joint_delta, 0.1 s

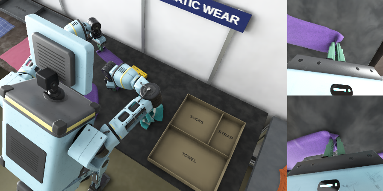R joints 131 18 -103 105 90 -76 151, 474 -24 14, 8 3 -100, -90 -42 -9, 12. L joints 121 25 -89 48 -87 87 -168, 684 253 14, -2 -9 -100, 18 98 -9, 5. Torso joints 310. Base. Camera -82 -594 1184, 44 28 -85, 54 -84 0

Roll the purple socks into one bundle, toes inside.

R497496499492499501497497 L497499499503499497509498 B500500500
